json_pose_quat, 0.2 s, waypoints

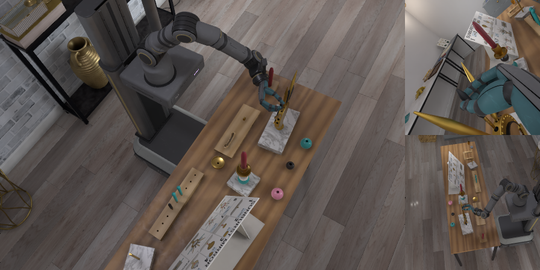R 621 51 1009, 100 -4 -7, -6 -95 -29, 8, tips 12 30 105, 18 51 106, 3 51 105. Base. Camera 851 -629 2103, -33 34 -88, 83 55 -10
{"arm": {"position": [0.621, 0.051, 1.009], "rotation": [0.088, -0.719, 0.124, -0.678], "gripper": 0.008, "thumb": [0.012, 0.030, 0.105], "index": [0.018, 0.051, 0.106], "middle": [0.003, 0.051, 0.105]}, "base": [0.000, 0.000, 0.000]}

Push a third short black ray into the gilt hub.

{"arm": {"position": [0.621, 0.053, 1.003], "gripper": 0.000, "thumb": [0.012, 0.035, 0.104], "index": [0.018, 0.047, 0.105], "middle": [0.003, 0.048, 0.104]}, "base": [0.000, 0.000, 0.001]}
